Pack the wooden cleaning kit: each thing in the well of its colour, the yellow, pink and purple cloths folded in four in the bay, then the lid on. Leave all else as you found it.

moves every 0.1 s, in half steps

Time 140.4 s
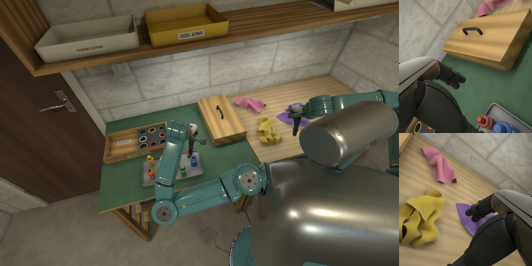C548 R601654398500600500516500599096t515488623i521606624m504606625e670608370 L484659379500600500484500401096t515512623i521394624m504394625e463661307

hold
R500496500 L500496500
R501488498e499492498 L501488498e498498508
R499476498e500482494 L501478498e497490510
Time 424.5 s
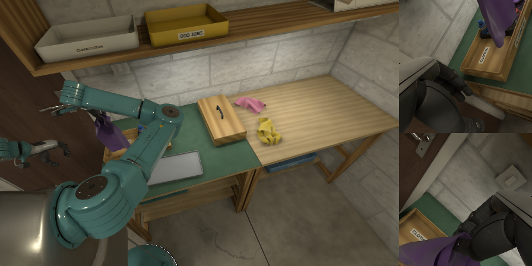C548 R392620387498600507471493596000t516538624i522550626m505549625e469599354 L340655360500600500467500406039t515480624i521426626m504426626e274589296

R482512543511498505500
R482514543512498503500
R482514545512498503500
R481514547514496504500
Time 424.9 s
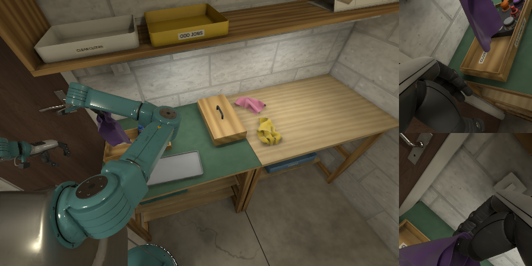C548 R388623397495599515470484594000t516538624i522550626m505549625e467602354 L340655360500600500467500406039t515480624i521426626m504426626e274589296

R481514547513496506500
R482514545511498505500
R482514545512498503500
R482514545512498503500
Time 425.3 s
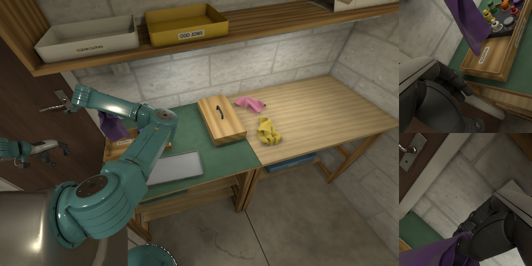C548 R384626408492597523468476592000t516538624i522550626m505549625e464604354 L340655360500600500467500406039t515480624i521426626m504426626e274589296

R482514543512498503500
R485512540512498503500
R487510534509498505500
R488508528507498504500
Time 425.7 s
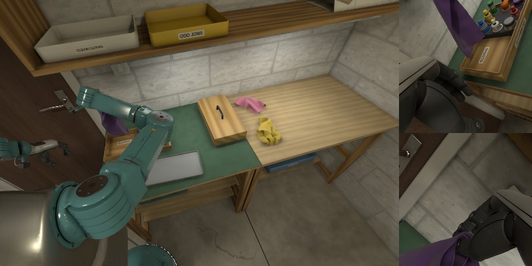C548 R380629416489595529468469589000t516538624i522550626m505549625e461606354 L340655360500600500467500406039t515480624i521426626m504426626e274589296

R492506521506498502500
R494506515506500502500
R495504509504500501500
R497502505
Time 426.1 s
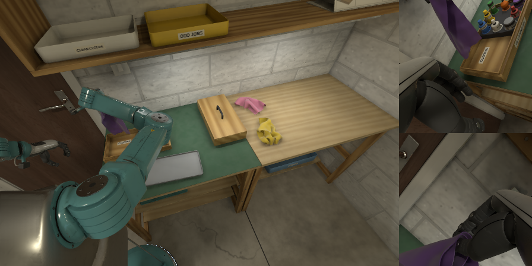C548 R379630419488594532468466588000t516538624i522550626m505549625e459607354 L340655360500600500467500406039t515480624i521426626m504426626e274589296

hold
hold
hold
hold
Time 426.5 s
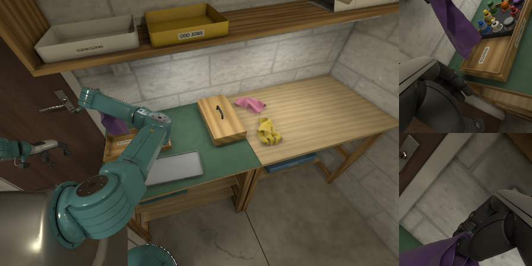C548 R379630419488594532468466588000t516538624i522550626m505549625e459607354 L340655360500600500467500406039t515480624i521426626m504426626e274589296

hold
hold
hold
hold
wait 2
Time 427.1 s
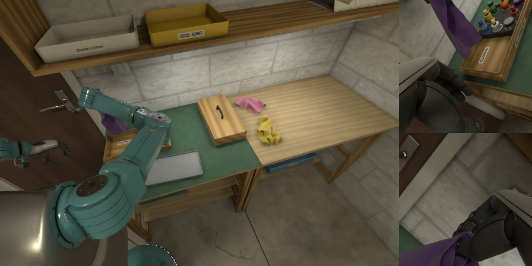C548 R379630419488594532468466588000t516538624i522550626m505549625e459607354 L340655360500600500467500406039t515480624i521426626m504426626e274589296

hold
hold
hold
R499504502500498500500
R499508504500496500500
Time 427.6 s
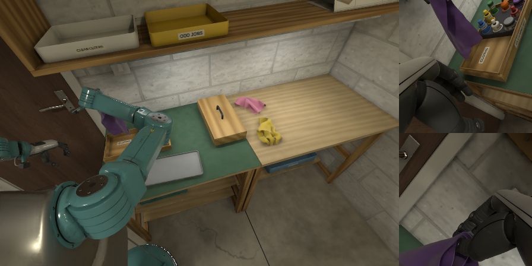C548 R379630419488594532467466588000t516538624i522550626m505549625e459607354 L340655360500600500467500406039t515480624i521426626m504426626e274589296

R499512504500494500500
R498516506500492500500
R498518506500492500500
R499522504500492500500
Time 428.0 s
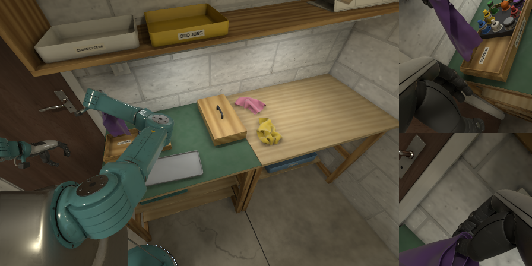C548 R378634421486594531462466586000t516538624i522550626m505549625e460608354 L340655360500600500467500406039t515480624i521426626m504426626e274589296

R499522502498492499500
R501522496498492499500
R503518490496494499500
R504516485494498498500
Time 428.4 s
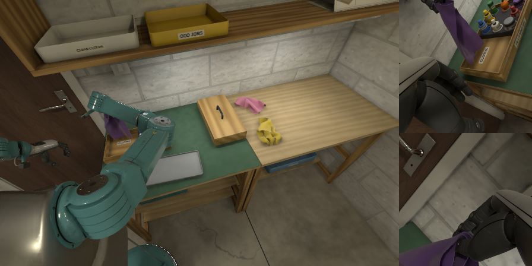C548 R379638419486595528458468585000t516538624i522550626m505549625e461610353 L340655360500600500467500406039t515480624i521426626m504426626e274589296

R506514479494500498500
R505514474495500497500
R507512475495502497500
R507512475493502496500
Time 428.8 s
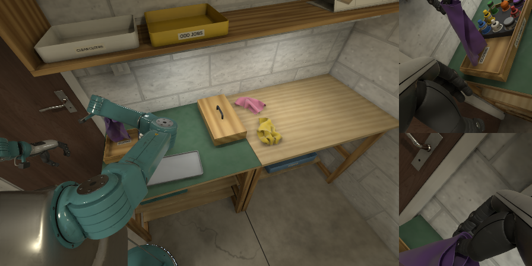C548 R380641414488596525458473586000t516538624i522550626m505549625e463611352 L340655360500600500467500406039t515480624i521426626m504426626e274589296

R507512475493502496500
R507512475492502498500
R507514473492502498500
R507516475493502496500
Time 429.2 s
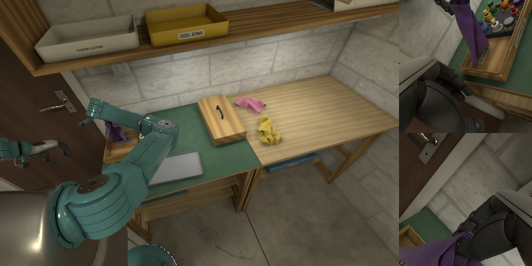C548 R382644408490598520459478588000t516538624i522550626m505549625e465612351 L340655360500600500467500406039t515480624i521426626m504426626e274589296

R505518474493504496500e507500498
R505522474492504498500
R504524476494504498500
R506526477493506496500
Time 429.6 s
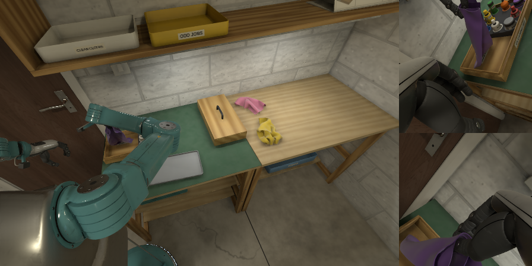C548 R383649402493599515461483591000t516538624i522550626m505549625e466613350 L340655360500600500467500406039t515480624i521426626m504426626e274589296

R506526477493506496500
R506526477492506498500
R506526477494506498500
R507528475494506498500
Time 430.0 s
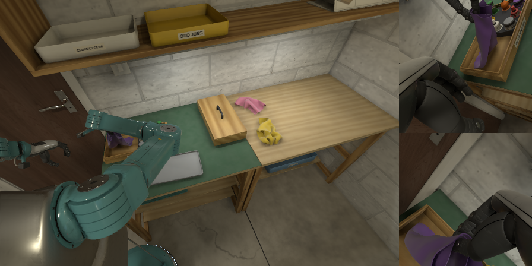C548 R385655397495599511465488593000t516538624i522550626m505549625e466616349 L340655360500600500467500406039t515480624i521426626m504426626e274589296

R504528476493506496500
R506528477493506496500
R504526476492506498500
R506526477492506498500
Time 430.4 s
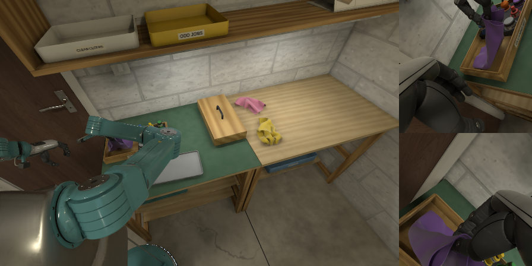C548 R386661392498600505469494595000t516538624i522550626m505549625e466619348 L340655360500600500467500406039t515480624i521426626m504426626e274589296

R506526477494506498500
R506524479495504497500
R505522481495504497500
R502518484494504498500
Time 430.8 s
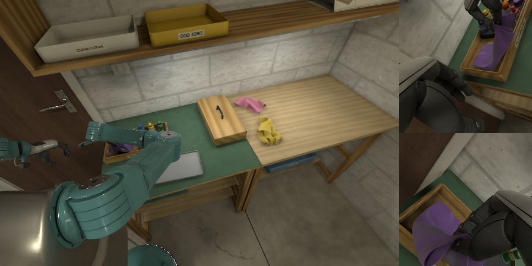C548 R387666387500600501473499596000t516538624i522550626m505549625e466622346 L340655360500600500467500406039t515480624i521426626m504426626e274589296

R501512488
R502506494498502499500
R501504496
hold
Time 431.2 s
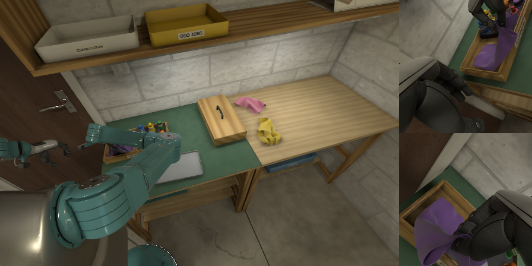C548 R388667386500600500474500597000t516538624i522550626m505549625e466623345 L340655360500600500467500406039t515480624i521426626m504426626e274589296

hold
hold
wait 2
R498504506
R497510512
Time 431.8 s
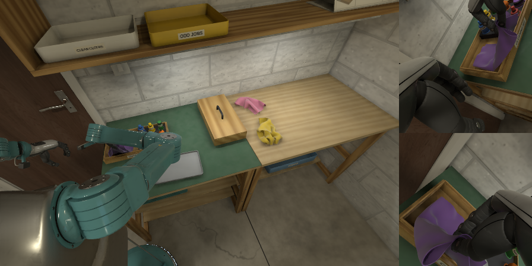C548 R387668386500600500474500597000t516538624i522550626m505549625e466623345 L340655360500600500467500406039t515480624i521426626m504426626e274589296

R495516519e493496504
R493520525
R493520527
R491520525
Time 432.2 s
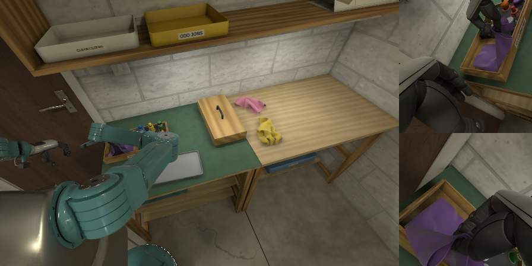C548 R386671391500600500474500596000t516538624i522550626m505549625e463623346 L340655360500600500467500406039t515480624i521426626m504426626e274589296

R491520525
R493520525
R493520527
R493520527
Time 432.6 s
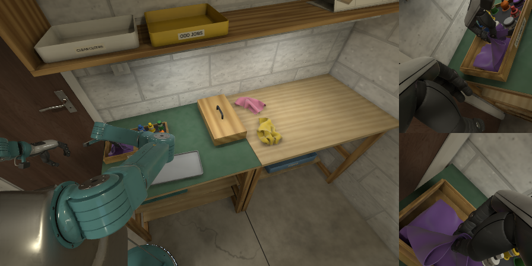C548 R384676397500600500474500597000t516538624i522550626m505549625e459624346 L340655360500600500467500406039t515480624i521426626m504426626e274589296

R491518525
R492518523500500500500
R494518521498500499500
R495518519
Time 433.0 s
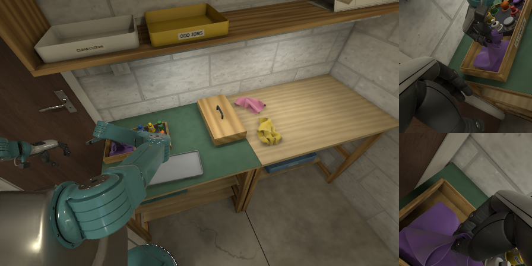C548 R383680402500600499474501596000t516538624i522550626m505549625e455624347 L340655360500600500467500406039t515480624i521426626m504426626e274589296

R494518521498500499500
R493518519498500499500
R492516521498500499500
R494516521498500499500
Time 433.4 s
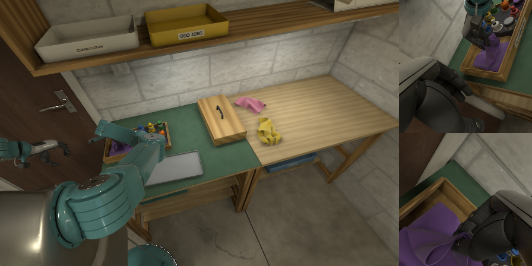C548 R381684406501600497474503596000t516538624i522550626m505549625e450624347 L340655360500600500467500406039t515480624i521426626m504426626e274589296

R494516521498500499500
R493516519498500499500
R496512514498500499500
R498508508
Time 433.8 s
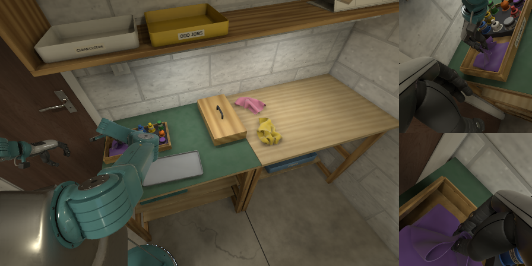C548 R380687410501600495474505596000t516538624i522550626m505549625e445624347 L340655360500600500467500406039t515480624i521426626m504426626e274589296

R499504504
hold
hold
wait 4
R499502502498500499500
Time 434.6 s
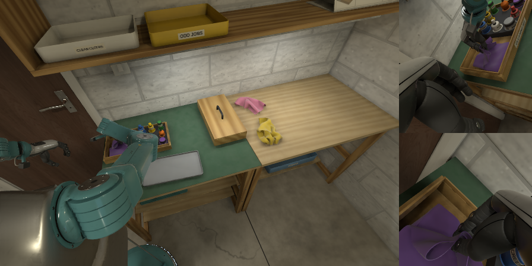C548 R380688410501600495474505596000t516538624i522550626m505549625e444624347 L340655360500600500467500406039t515480624i521426626m504426626e274589296

R499504504496500499500
R497504505494500498500
R497506505492500500500
R497508505492500500500
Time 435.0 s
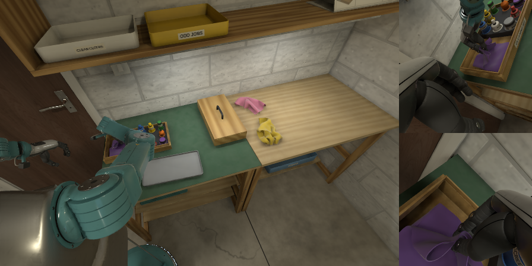C548 R379689411502600491474509596000t516538624i522550626m505549625e441623347 L340655360500600500467500406039t515480624i521426626m504426626e274589296

R496508507494500498500
R496504507494500498500t501518493i498490495m499497497
R497504505t500505497i499502499m499505499
R499502504498500499500t500496500i500509500m499511500
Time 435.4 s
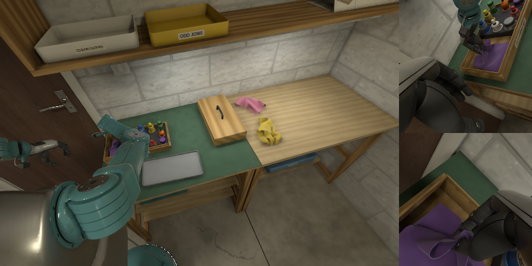C548 R379690412503599487474514596000t515539624i521552626m504550625e436621347 L340655360500600500467500406039t515480624i521426626m504426626e274589296

R499502504t500494501i500510500m500511501
R499500504t500492501i500509500m500510501
R499500504t500496501i500504500m500504501
R499500504t500499500m500501500
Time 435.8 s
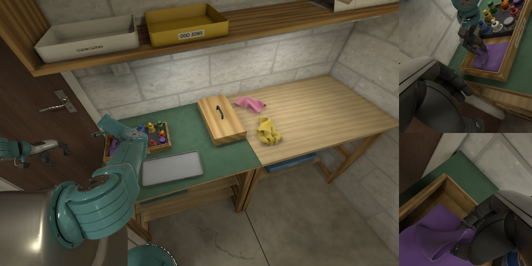C548 R378690413503599486474514595015t515532624i521562625m504562625e435621347 L340655360500600500467500406039t515480624i521426626m504426626e274589296

Ri500499500m500499500
hold
Ri500499500m500499500
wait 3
R496500499502496501500
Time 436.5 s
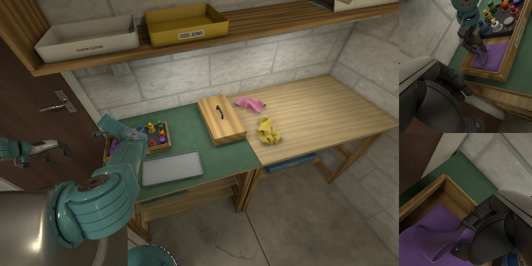C548 R378690413503599486474514595014t515532624i521561625m504561625e435621347 L340655360500600500467500406039t515480624i521426626m504426626e274589296

R492500498506490502500
R488500499510482503500
R484500498512476503500
R484500498513474506500
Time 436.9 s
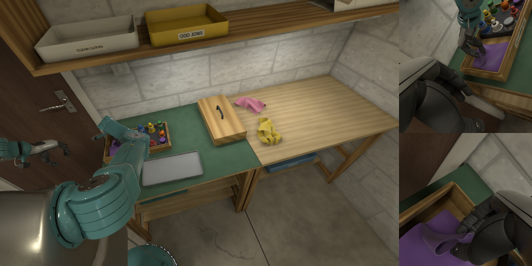C548 R375690413503600494460506591014t515532624i521561625m504561625e437622347 L340655360500600500467500406039t515480624i521426626m504426626e274589296

R484500498513476506500
R483498502511478505500
R484498506511480507500e505496503
R483498508511482507500
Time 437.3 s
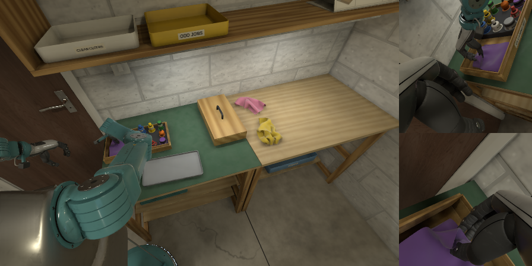C548 R372690414498600503446496584014t515532624i521561625m504561625e439623347 L340655360500600500467500406039t515480624i521426626m504426626e274589296

R485496508509482506500
R483496508509482506500
R483496510509484506500
R485498508509482506500
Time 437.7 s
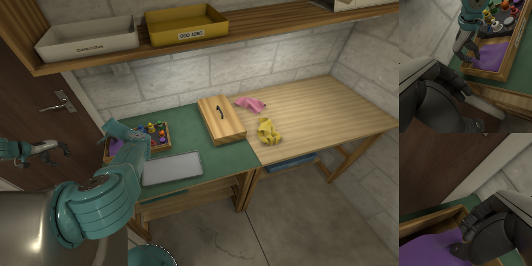C548 R368689416493599509435489576014t515532624i521561625m504561625e438623347 L340655360500600500467500406039t515480624i521426626m504426626e274589296

R485496508509482506500
R491488504507488506500
R496478499505494505500
R499476496505498505500
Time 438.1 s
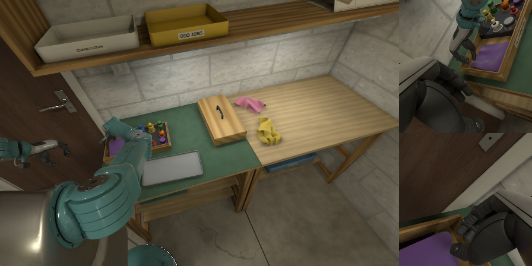C548 R366686417488598513430482569014t515532624i521561625m504561625e439622347 L340655360500600500467500406039t515480624i521426626m504426626e274589296

R502476494t500497500i500503500m500503500
R506474493501502502500t500492500i500508500m500508500
R511470490501504502500i500508500
R519470482500508500500
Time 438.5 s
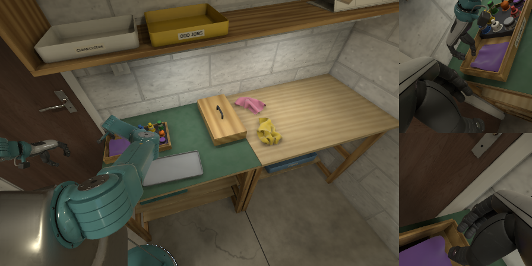C548 R367680415486598515432480571027t515526624i521568625m504568625e446622348 L340655360500600500467500406039t515480624i521426626m504426626e274589296

R528468479498514499500
R533466478496516499500
R533464478497514497500
R531466475497514497500
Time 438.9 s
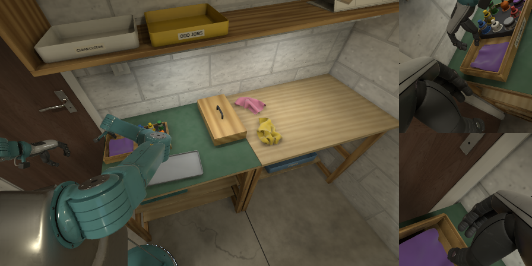C548 R375672410489598514440482578030t515525624i521569625m504569625e456623347 L340655360500600500467500406039t515480624i521426626m504426626e274589296

R531466475497516497500
R533466478495516497500e533490501
R530468479497514497500e531486502
R523476483497510497500
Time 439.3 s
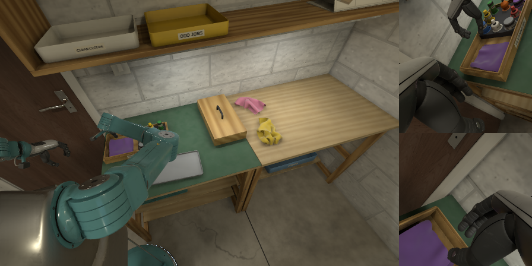C548 R382665405493599513449485585030t515525624i521569625m504569625e463622347 L340655360500600500467500406039t515480624i521426626m504426626e274589296

R513486489498506499500
R505494495498502499500
hold
hold
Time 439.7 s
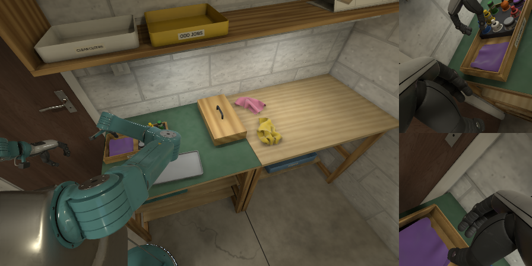C548 R383664404493599512450486586030t515525624i521569625m504569625e465621347 L340655360500600500467500406039t515480624i521426626m504426626e274589296

hold
B500499500
B500496500
B500491500
B500487500
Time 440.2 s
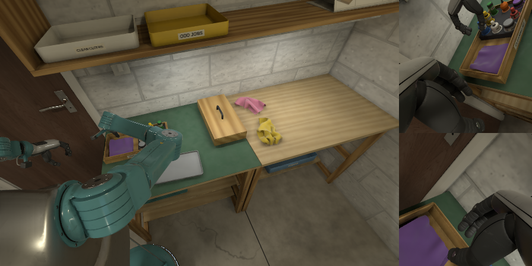C548 R385664405493599512450486586030t515525624i521569625m504569625e467621347 L342655361500600500467500406039t515480624i521426626m504426626e275589297

B500482500
B500478500
B499474500
B499470500
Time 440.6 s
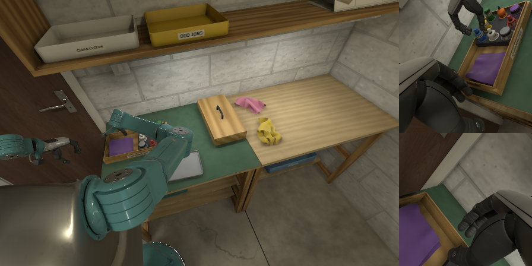C548 R395664408493599512450486586030t515525624i521569625m504569625e476621350 L353656363500600500467500406039t515480624i521426626m504426626e285589299

B500466500
B500462500
B499459500
B499455500
